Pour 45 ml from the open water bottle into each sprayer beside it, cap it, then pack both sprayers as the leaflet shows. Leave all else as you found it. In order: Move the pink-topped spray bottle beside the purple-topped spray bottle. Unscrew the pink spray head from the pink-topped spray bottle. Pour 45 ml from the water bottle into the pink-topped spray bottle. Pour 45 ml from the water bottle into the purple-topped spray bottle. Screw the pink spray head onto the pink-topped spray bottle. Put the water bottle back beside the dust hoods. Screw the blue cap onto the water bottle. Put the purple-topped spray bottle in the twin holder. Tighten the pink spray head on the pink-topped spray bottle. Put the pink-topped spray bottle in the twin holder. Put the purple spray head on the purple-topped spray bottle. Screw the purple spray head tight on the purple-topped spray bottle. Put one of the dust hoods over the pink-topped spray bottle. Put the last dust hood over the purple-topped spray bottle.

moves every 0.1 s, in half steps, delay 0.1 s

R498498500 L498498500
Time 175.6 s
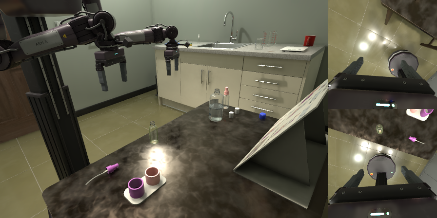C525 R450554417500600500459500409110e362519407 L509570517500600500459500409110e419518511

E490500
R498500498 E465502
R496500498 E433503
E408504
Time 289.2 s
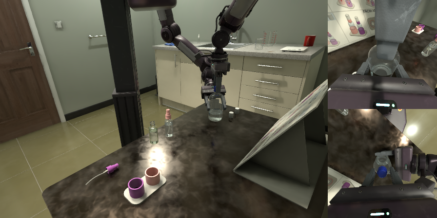C525 R554575445500600500507500600043e562471380 L554596439497547412400500503063e508516534

hold
hold
R498500502500500500476
hold
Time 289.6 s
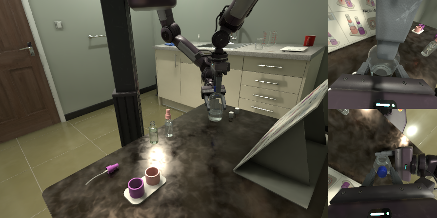C525 R554575445500600500507500600043e562471380 L554596439497547412400500503063e508516534

R498498500
hold
hold
hold
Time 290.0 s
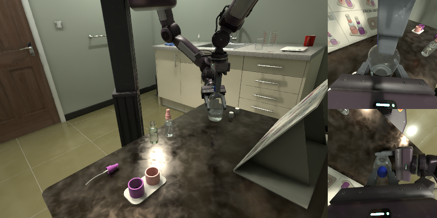C525 R554575445500600500507500600027e562471379 L554596439497547412400500503063e508516534

R498500502500508500500
R498500502500542500500
R500498500500580498500
R498500500500598498500
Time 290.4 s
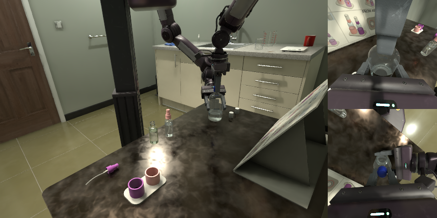C525 R554575445500600500528500596027e560473378 L554596439496547412400500504063e509516534

R496500500500600500500
R498500500500602500500e485520493
R498500500500602500500
R498500502500600500500
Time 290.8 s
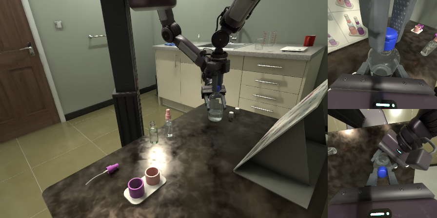C525 R554575445500600500585500552027e556478376 L554596439496547412400500504063e509516534

R498502502500600498500
R498500500498600500500
R498500500500600500500e486516499
R500502500500602500500
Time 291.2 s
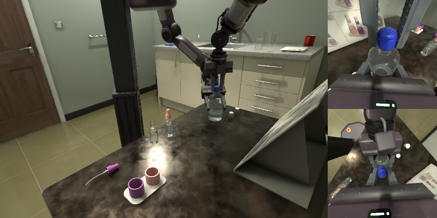C525 R554575445500600499598500481027e552482375 L554596439496547412400500504063e509516534

R498502500500602500500
R498500500500602498500
R498500500500594500500
R498500502500560500500
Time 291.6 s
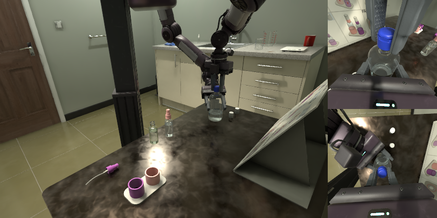C525 R554575445500600500559500419027e548487374 L554596439496547412400500504063e509516534

hold
R498500502500506500500
hold
R498500500500502500516 L500498500500498500529
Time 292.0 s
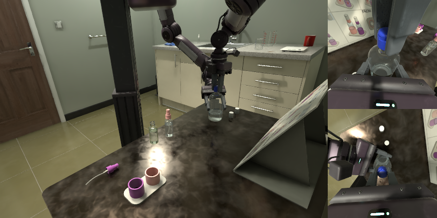C525 R554575445500600499545500410027e548487374 L554596439496547412400500504063e509516534

hold
hold
hold
hold
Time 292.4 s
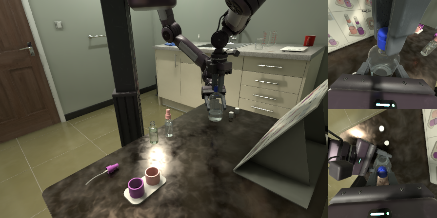C525 R555576445500600499544500410027e548487374 L554596439496547412400500504076e509516534

hold
L498500504
R498492500e508492501 L499496510
R498484500e510488501 L497488520
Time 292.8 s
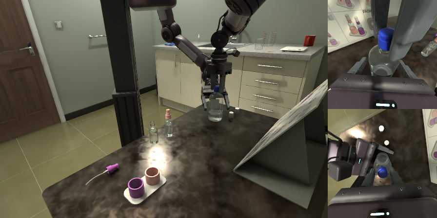C525 R554576445500600499544500410043e548487374 L554596440497547412400500503092e508516534

R498470502e516480501 L499478538
R498458502e524470500 L496470556
R498450502e530462502 L486460561
R498450500e530460502 L470454556
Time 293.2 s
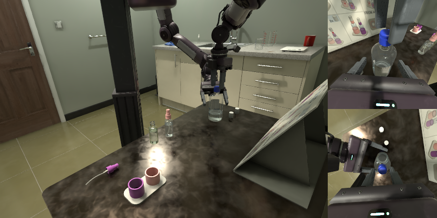C525 R555568445500600500544500410043e553481374 L554591449497548412400500503092e503514545

R498462500e522468502 L447450538
R496476500e514478503 L423448517
R496486500e508488503 L414452502
L419458496
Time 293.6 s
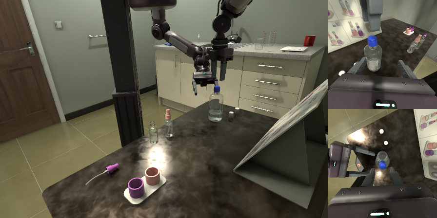C525 R554561445500600500544500410043e556476374 L541580456497548412400500503092e487511556

L439470494
L464482497
L482492499
R500500500
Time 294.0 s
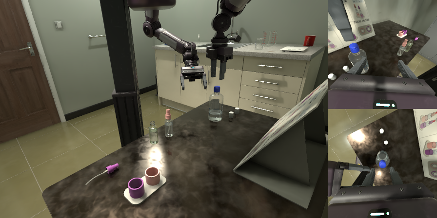C525 R554561445500600499544500410043e556476374 L530574455497547412400500503092e480508559

hold
hold
hold
hold
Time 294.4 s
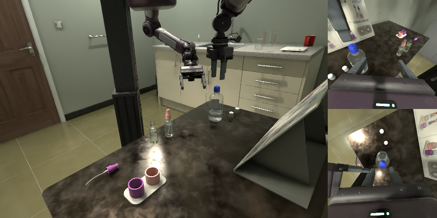C525 R554561445500600499544500410043e556476374 L530574455497547412400500503092e480508559

hold
R498498498
hold
hold
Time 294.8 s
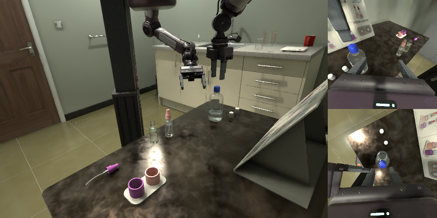C525 R554561445500600499544500410043e556475374 L530574455497547412400500503092e480508559

hold
B500500498
R498500500 B499500493
B498500484
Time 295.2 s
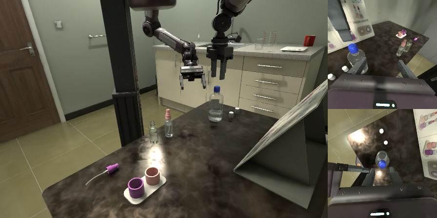C525 R554561444500600499543500410043e555475373 L530574455496547412400500504092e481508559

B497500476
B496499468
B495499461
B494499453
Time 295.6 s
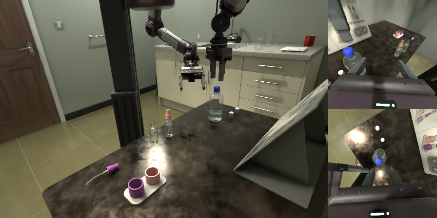C525 R551561438500600499536500407043e545476366 L527574451489547412401500512092e488508558

B493499447
B492499441
B491500435
B491500430
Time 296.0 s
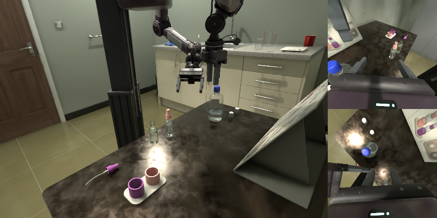C525 R542561425500600500520500402043e522476355 L521574442475547416404500529092e501508554

B490499426
B490499423
B490499421
B490499420
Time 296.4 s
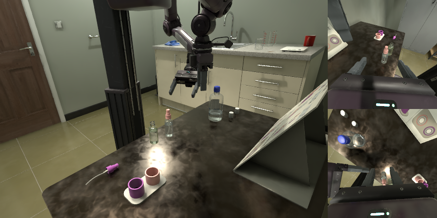C525 R527561411500600500497500400043e491476347 L510574432456547424413500550092e517508546

B489499419
B489500419
B489500419
B490499421
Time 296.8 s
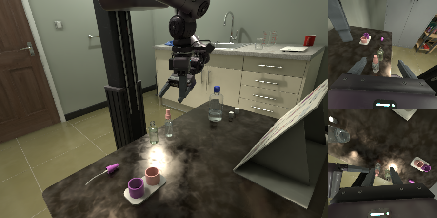C525 R507561400500600500472500404043e457476347 L496574425438547437428500570092e531508533

B490499424
B491499428
B491499432
B492499437
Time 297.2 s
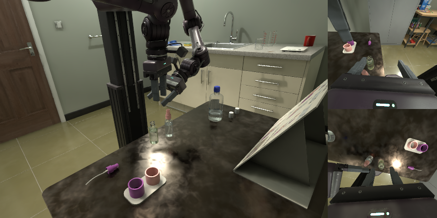C525 R487561395500600500451500413043e427476354 L482574421426547453446500584092e541508519

B492500442
B493500448
B494499455
B496499462
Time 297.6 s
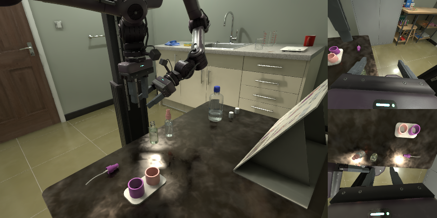C525 R472561394500600500437500423043e406476364 L471574421419547466462500592092e546508508

B496500470
B497500478
B498500486
hold
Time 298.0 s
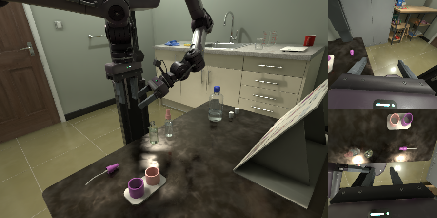C525 R464561394500600500430500428043e398476369 L466574421416547473469500595092e547508502

hold
hold
hold
hold
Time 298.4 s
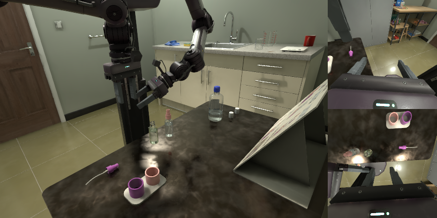C525 R464561394499600500430500429043e398476369 L466574421416547474470500595092e547508502

hold
R501502504500490500495e508492494 L511498499500504500466
R505506505500478500500e512490493 L528498497500508500500
R511512505500458500500 L556500493500514500500
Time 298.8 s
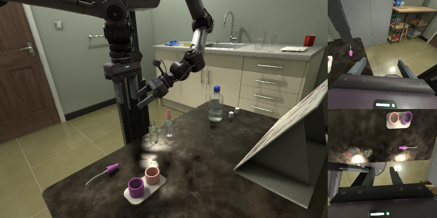C525 R464561395500600500434500425043e399474368 L468574421415547475472500596092e549508500

R516520509500438500500 L580500487498520499500
R520524512500424500500 L598502484500526500500
R519526514500414500500 L605508481500528500500
R521528514500410500500e537498494 L598526482499526502500
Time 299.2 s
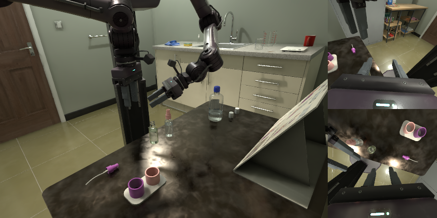C525 R468566396499600500478500403038e405476368 L486575417413547489487500599058e559505487

R522528512501410498500e541494495 L587544487499524502500e531478386
R522528512501408498500e540496497 L567558490500520500500e521472379
R522528512500408500500e542496499 L555564490501514498500e497476383
R522528512500410500500e546496500 L535552495501508498500e482486406
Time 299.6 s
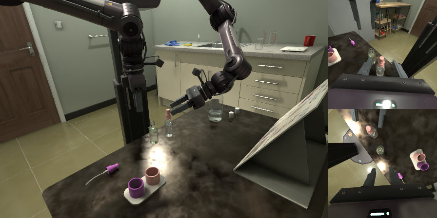C525 R473573399500600500546500411038e415475367 L504585414411546503504500600058e562501462

R522528512501410498500e546494500 L522532496499504498500e480492438
R521528514501408498500e548492501 L508516502e486498467
R522528512498410499500 L501504504501502498500e494500486
R520524512498418499500
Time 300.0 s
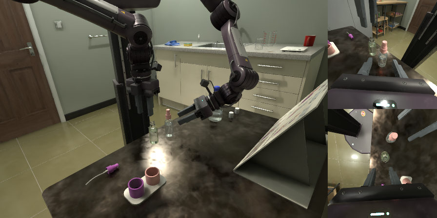C525 R479580401500600500592500461038e425473367 L508592413412546506507501600058e560500455

R518520509500430500500
R511516505500452500500
R505508504501472498500
R501502502501486498500
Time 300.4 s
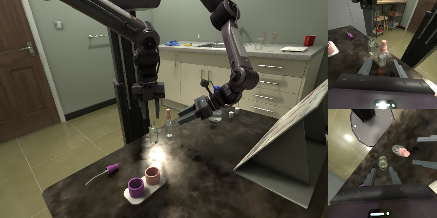C525 R482584403500600499600500506038e431472368 L509592413412547506507500600058e560500455

hold
hold
L498498501
hold
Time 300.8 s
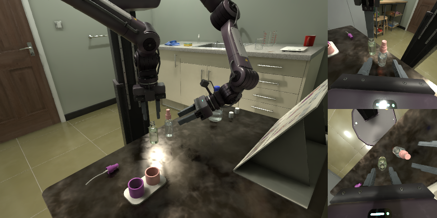C525 R483584403500600500600500510038e432472368 L508592413412547506507500600058e560500455

hold
L496496501
R496500501 L494496500
hold
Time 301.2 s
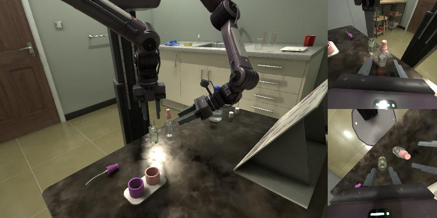C525 R483584403500600500600500509038e431472368 L508592413412547506507500600058e560500455

hold
hold
R498506501 L488502505
R499514502 L478508506
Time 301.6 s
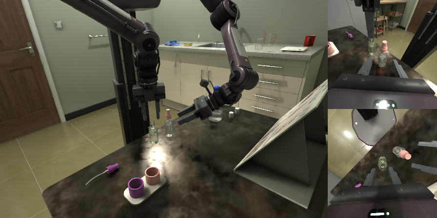C525 R482584403500600500600500509038e431473369 L508592413412547506507500600058e559500455

R499524502 L461516508
R498530501 L448524506501498498500
R498526501500500500500 L448524506
R498514501 L455520504
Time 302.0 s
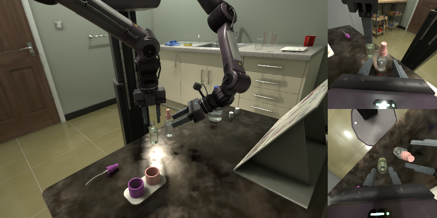C525 R482590403500600500600500509038e432476370 L499596414412547506507500600058e555503456

R498506501 L470514502
L483508502
L491502502
hold
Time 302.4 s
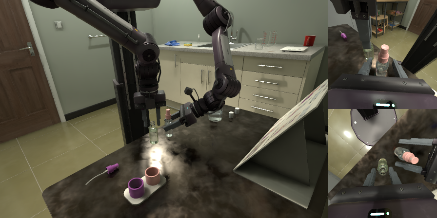C525 R482592403500600500600500509038e432476371 L494599415412547506507500600058e552505455

hold
L499498502
hold
hold
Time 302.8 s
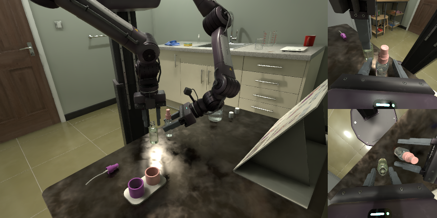C525 R482592403500600500600500509038e432476371 L494599415412547506506500600058e552505455

hold
L499498502
hold
hold
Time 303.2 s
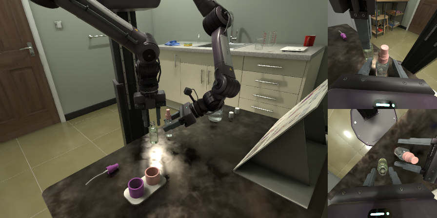C525 R482592403500600500600500509038e432476371 L494599415412547506506500600058e552505455

hold
R499498502500500500475 L498498501500500500466
hold
hold
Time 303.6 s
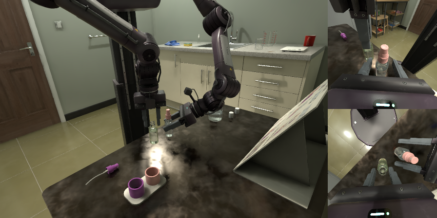C525 R482591403500600500600500509038e433476371 L494599415412547506506500600058e552505455

R498500499
hold
hold
hold
